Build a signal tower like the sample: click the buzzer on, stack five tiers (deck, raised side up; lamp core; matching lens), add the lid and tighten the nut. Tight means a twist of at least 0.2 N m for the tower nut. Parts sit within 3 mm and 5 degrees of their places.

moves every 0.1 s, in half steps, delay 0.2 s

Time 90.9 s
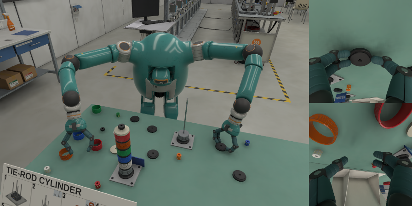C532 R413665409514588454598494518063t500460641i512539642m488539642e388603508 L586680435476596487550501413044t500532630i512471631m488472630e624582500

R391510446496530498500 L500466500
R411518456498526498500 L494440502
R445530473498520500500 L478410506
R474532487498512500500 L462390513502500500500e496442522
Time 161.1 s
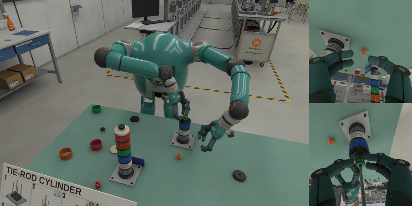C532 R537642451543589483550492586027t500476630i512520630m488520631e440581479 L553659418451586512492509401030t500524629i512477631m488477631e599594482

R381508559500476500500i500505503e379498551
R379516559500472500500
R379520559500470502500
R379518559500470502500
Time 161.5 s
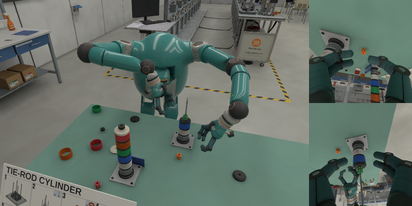C532 R515641463544589487541493591059t500462636i512537639m488538638e416578488 L552659417451586512492509401030t500524629i512477631m488477631e599594482

R377518559500470502500t500499501
R377518559500470502500
R379518559500470502500
R379518557500470502500
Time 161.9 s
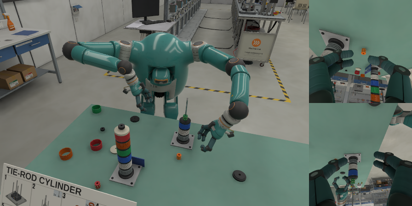C532 R485645477546589496518495598060t500461637i512538639m488538639e388582511 L552659418451586512492509401030t500524629i512477631m488477631e599594482

R379518557500470500500
R379518559500470500500
R379518559500470502500
R379518557500470502500
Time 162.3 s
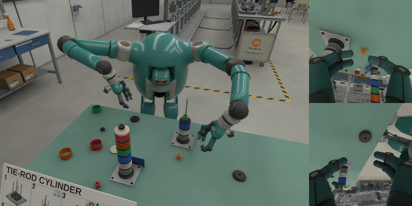C532 R462648488546589504499496600060t500461638i512538639m488538639e378581531 L552659418451586512492509401030t500524629i512477631m488477631e599594482

R381518557500470502500e494482594
R381518559498470502500
R383520557498468502500
R393538550500468502500
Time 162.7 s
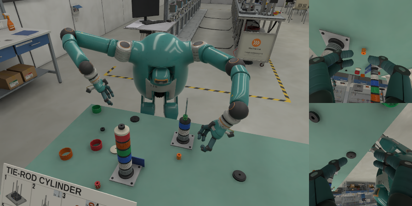C532 R433653502543589514475497597060t500461638i512538639m488538639e375576559 L552659418451586512492509401030t500524629i512477631m488477631e599594482

R411554542500468502500
R445558525498474502500
R478552508498482502500
R496530502
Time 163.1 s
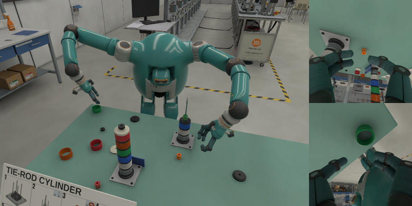C532 R413660511539589521457498590060t500461638i512538639m488538639e375574564 L552659418451586512492509401030t500524629i512477631m488477631e599594482

R500510500
hold
hold
R502510500
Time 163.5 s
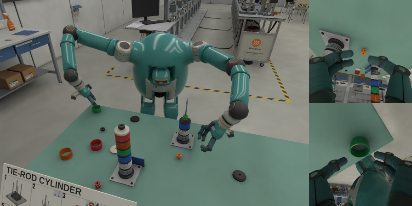C532 R411667513537590523450498586060t500461638i512538639m488538639e375575561 L552659418451586512492509401030t500524629i512477631m488477631e599594482

R502524500
R500536498
R498542500
R498536500
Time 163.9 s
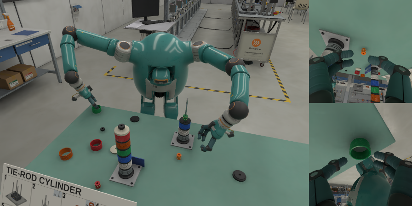C532 R411671513537590523450498586060t500461638i512538639m488538639e375575560 L552659418451586512492509401030t500524629i512477631m488477631e599594482

R500524500
R500512500
hold
hold
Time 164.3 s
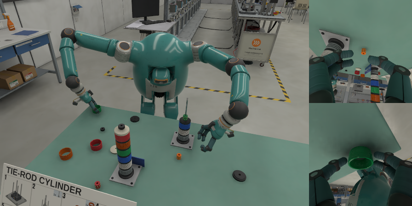C532 R411677512537590523450498586060t500461638i512538639m488538639e374577555 L552659418451586512492509401030t500524629i512477631m488477631e599594482

hold
R500502500t500506495i500492492m500492492
R500506500t500513492i500488492m500488492
R500506500t500510494i500496498m500496498
R500504500t500501501i500503503m500501503
Rt500503502i500500503m500498503
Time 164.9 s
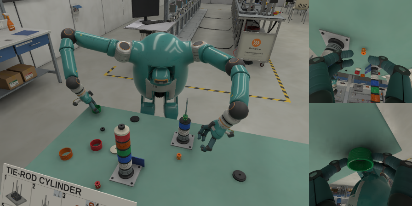C532 R411678512537590523450499587049t500466633i512531633m488533633e374578555 L552659418451586512492509401030t500524629i512477631m488477631e599594482

R500502500t500504501i500496500m500494500
R500500500
R502494500t500505497i500495497m500493497
R502476500500502500500
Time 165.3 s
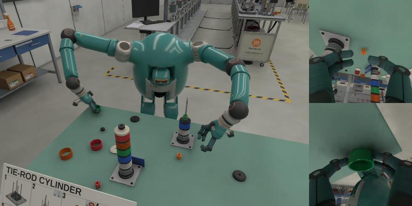C532 R411679512537590523450498587050t500466635i512532636m488534636e374578555 L552659418451586512492509401030t500524629i512477631m488477631e599594482

R506454498500506500500
R528434485500514500500t500506498m500495498e503492532
R557424471500520500500m500495498e500498522
R585430456500524500500
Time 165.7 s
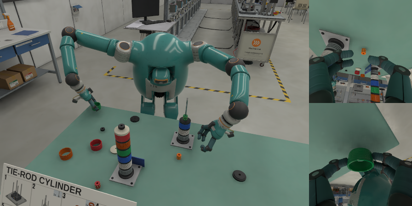C532 R413669511538590521455499589049t500466634i512531634m488533635e375576560 L552659418451586512492509401030t500524629i512477631m488477631e599594482

R603440450500526500500
R611444446500524500500t500507498i500496498m500495498
R611444446500524500500
R611446446500526498500
